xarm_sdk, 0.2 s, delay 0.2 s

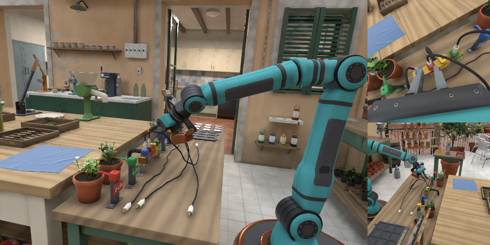R 661 -66 144, 60 -32 -73, -50 -87 -3, 25. Camera 581 793 382, -3 -98 -20, -100 2 6
arm.set_servo_cartesian([661.5, -66.1, 144.2, -177.3, -42.9, -31.7])
arm.set_gripper_position(197)

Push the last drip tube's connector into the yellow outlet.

arm.set_servo_cartesian([621.4, -18.3, 207.8, -168.7, -28.0, -46.6])
